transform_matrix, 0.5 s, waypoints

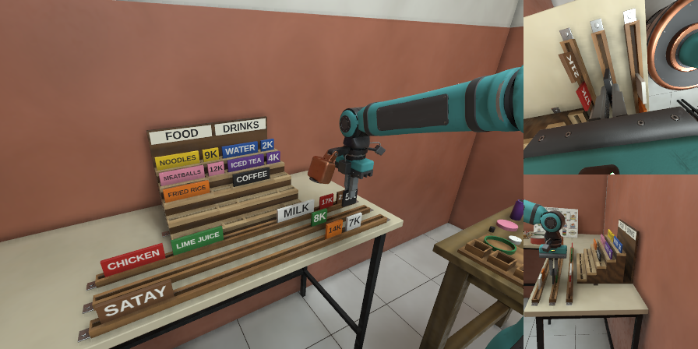R 526 69 81, 0 -1 -100, -96 -29 0, 7. Base. Camera -137 458 463, 91 -15 -40, -17 -99 -2
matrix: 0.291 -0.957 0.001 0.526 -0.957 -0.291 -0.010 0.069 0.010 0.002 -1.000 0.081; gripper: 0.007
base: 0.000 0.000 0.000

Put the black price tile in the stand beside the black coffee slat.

matrix: 0.291 -0.957 -0.002 0.668 -0.957 -0.291 -0.002 0.215 0.001 0.003 -1.000 0.134; gripper: 0.000
